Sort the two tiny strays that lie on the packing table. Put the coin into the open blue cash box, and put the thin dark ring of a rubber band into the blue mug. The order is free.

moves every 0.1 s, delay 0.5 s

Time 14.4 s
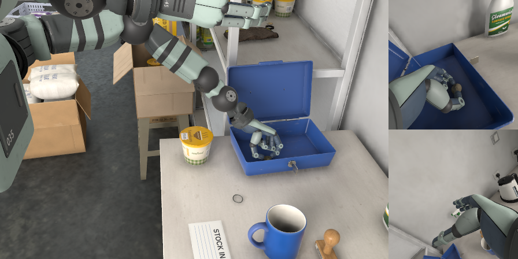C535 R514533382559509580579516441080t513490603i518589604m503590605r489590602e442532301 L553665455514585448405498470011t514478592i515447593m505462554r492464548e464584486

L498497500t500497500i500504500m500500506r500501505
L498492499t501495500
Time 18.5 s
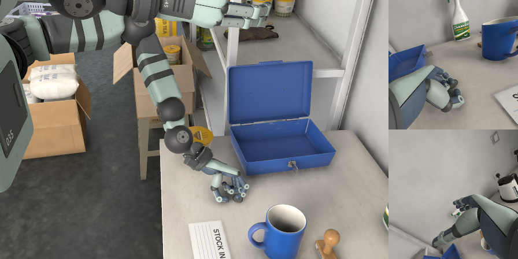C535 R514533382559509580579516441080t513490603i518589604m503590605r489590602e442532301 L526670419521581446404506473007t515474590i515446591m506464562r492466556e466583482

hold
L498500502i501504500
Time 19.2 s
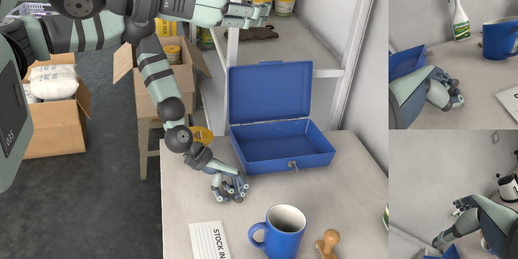C535 R514533382559509580579516441080t513490603i518589604m503590605r489590602e442532301 L526670420521581446404506473004t515472590i515449591m506464562r492466556e466583483

Lt500496500i501504500m499500500
hold
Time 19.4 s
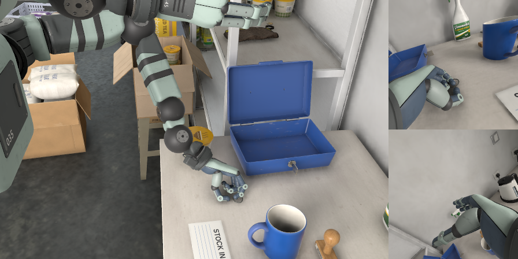C535 R514533382559509580579516441080t513490603i518589604m503590605r489590602e442532301 L526670420521581446404506473001t515471590i516451591m506464562r492466556e466583483

Lt500499499i500501499r500500499
Lt500497498i500504497m500500498r500500497
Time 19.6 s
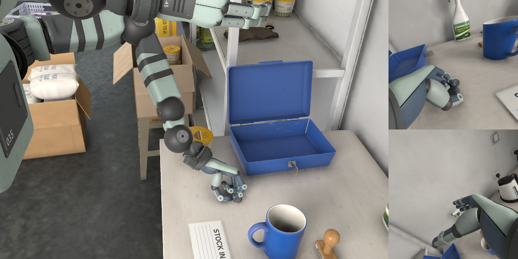C535 R514533382559509580579516441080t513490603i518589604m503590605r489590602e442532301 L526670420521581446404506473000t515470590i515453591m506464562r492466556e466583483

Lt500498498i500503498m500500497
L499497500
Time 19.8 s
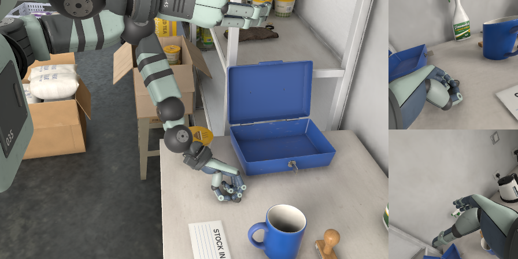C535 R514533382559509580579516441080t513490603i518589604m503590605r489590602e442532301 L526670420521581446404506473000t515469590i516455592m506464562r492466556e466583483

L499493500t500497499m500500497r500500498
L499490499
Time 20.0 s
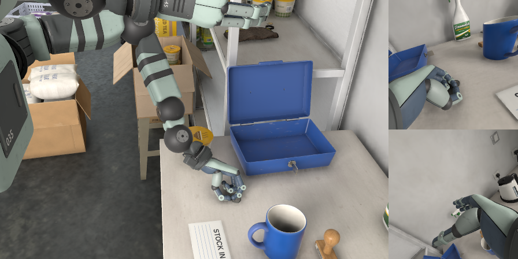C535 R514533382559509580579516441080t513490603i518589604m503590605r489590602e442532301 L526670420521581446404506473000t515468591i516456592m505464562r492466556e466583483

L499488500r500499498
L500491500
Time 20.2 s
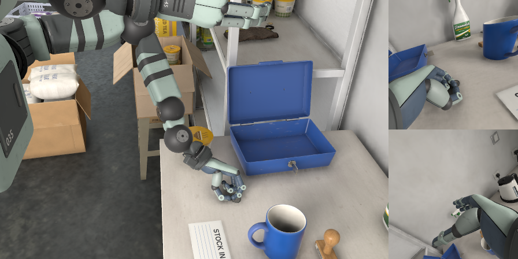C535 R514533382559509580579516441080t513490603i518589604m503590605r489590602e442532301 L526670420521581446404506473000t515468590i516456592m505464562r492466555e466583483

L499496500
hold
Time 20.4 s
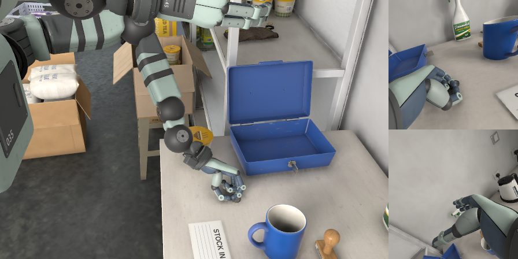C535 R514533382559509580579516441080t513490603i518589604m503590605r489590602e442532301 L526670420521581446404506473000t515469590i516456592m505464560r492466553e466583483

hold
L502491497
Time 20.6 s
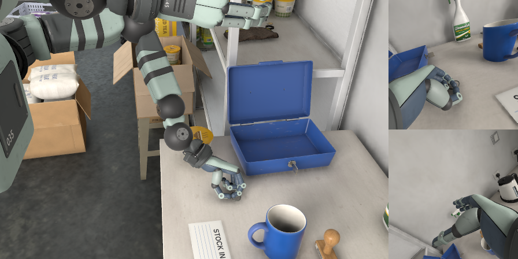C535 R514533382559509580579516441080t513490603i518589604m503590605r489590602e442532301 L526668420521581446404506473000t515469591i516456592m505463558r492466552e466581484

L505481494499501500500
L508472489497501500500
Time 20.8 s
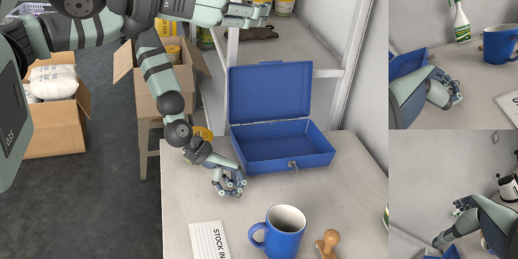C535 R514533382559509580579516441080t513490603i518589604m503590605r489590602e442532301 L526666420521581446404507473000t515469591i516456592m505464558r492465551e465580484

L512467484496501500500
L516463477496501500500
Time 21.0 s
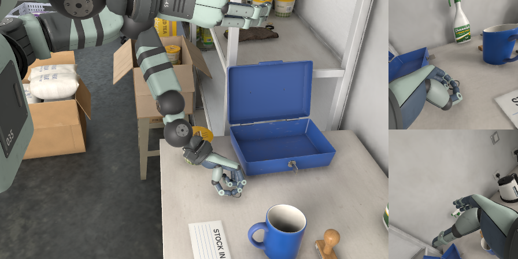C535 R514533382559509580579516441080t513490603i518589604m503590605r489590602e442532301 L526666420521581446404506473000t515469591i516456592m505464558r492465551e465580484

L518463472496501500500
L520466466497501500500
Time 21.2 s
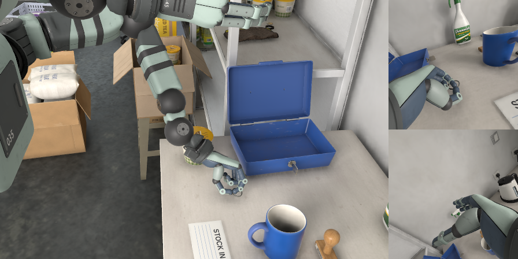C535 R514533382559509580579516441080t513490603i518589604m503590605r489590602e442532301 L527663419521581445404506473000t515469591i516456592m505464558r492465551e465579484

L520471462
L517482459501500500500e512501462
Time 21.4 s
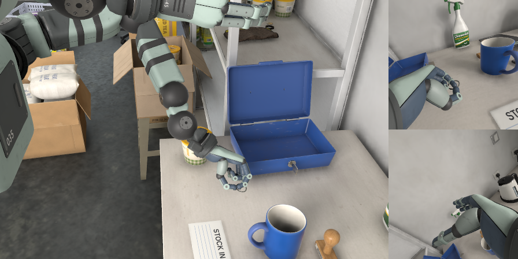C535 R514533382559509580579516441080t513490603i518589604m503590605r489590602e442532301 L529657416520580443404506474000t515469591i516456592m505464558r492465551e465576484

L514494459503500501500
L510504465504499501500
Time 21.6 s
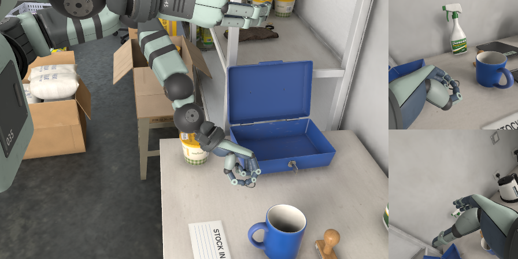C535 R514533382559509580579516441080t513490603i518589604m503590605r489590602e442532301 L533648411520578440403505474000t515469591i516456592m505464558r492465551e466572481

L506508472504499500500
L503509481503499500500
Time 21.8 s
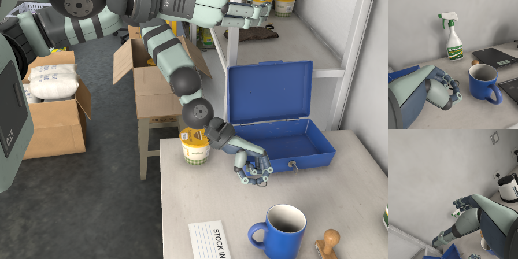C535 R514533382559509580579516441080t513490603i518589604m503590605r489590602e442532301 L538641403519577439403504475000t515469591i516456592m505464558r492465551e468569476

L501506488502499500500
L500503495
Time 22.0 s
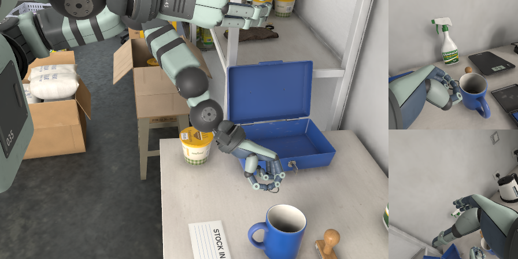C535 R514533382559509580579516441080t513490603i518589604m503590605r489590602e442532301 L541639393519578440403504475000t515469591i516456592m505464558r492465551e470568468

hold
hold
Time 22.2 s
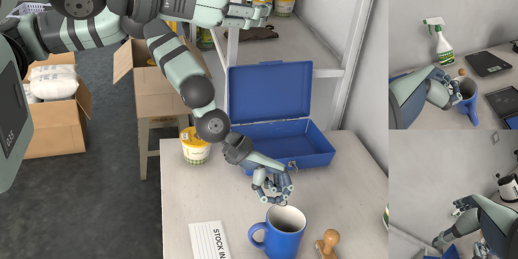C535 R514533381559509580579516441080t513490603i518589604m503590605r489590602e442532301 L544640386518580442403504475000t515469591i516456592m505464558r492465551e472570459

hold
hold
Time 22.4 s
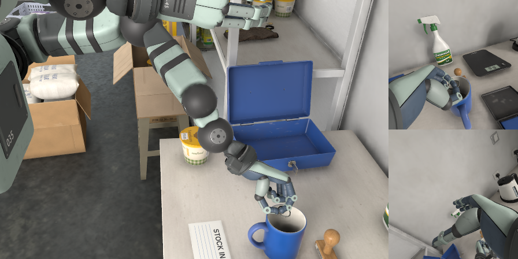C535 R514533381559509580579516441080t513490603i518589604m503590605r489590602e442532301 L544642382519581444404504474000t515469591i516456592m505464558r492465551e473571453

hold
L499499502
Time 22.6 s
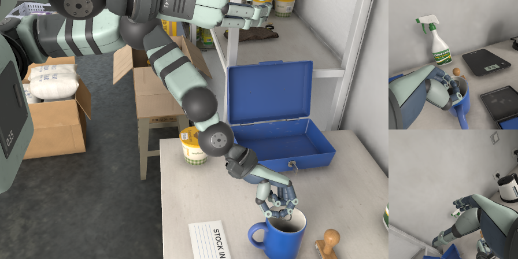C535 R514533381559509580579516441080t513490603i518589604m503590605r489590602e442532301 L545643381519581445404504474000t515469591i516456592m505464558r492465551e473572450

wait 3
L501501502
L503503502
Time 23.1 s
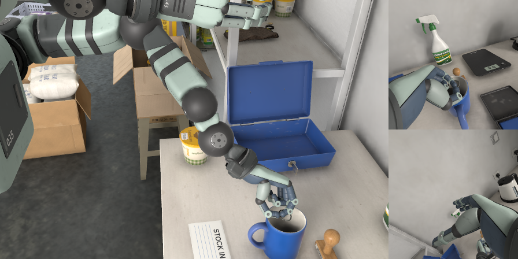C535 R514533381559509580579516441080t513490603i518589604m503590605r489590602e442532301 L545643381519581445404504474000t515469591i516456592m505464558r492465551e473572450

L502503501
L500501501
